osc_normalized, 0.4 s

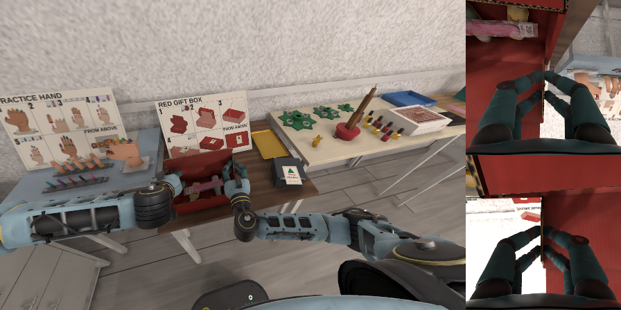R 492 -113 140, 100 -8 -5, 9 100 5, 0, tips 19 -8 131, 19 6 130, -19 6 131, -19 -8 131. L 483 103 149, 78 2 -63, -7 100 -5, 0, tips 19 7 130, 19 -7 130, -19 -7 130, -19 7 131. Base. Head -15 46. Camera 130 -20 586, 67 -18 -72, -26 -97 0

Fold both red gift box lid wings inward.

[-0.012, -0.010, -0.017, -0.036, -0.046, 0.050, 1.00, 0.000, 0.000, 0.000, 0.000, 0.000, 0.000, 0.000, 0.000, 0.000, 0.000, 0.000, 0.000, -0.015, 0.011, -0.022, 0.030, -0.046, -0.048, 1.00, 0.000, 0.000, 0.000, 0.000, 0.000, 0.000, 0.000, 0.000, 0.000, 0.000, 0.000, 0.000, 0.000, 0.000, 0.000, 0.000, 0.000]
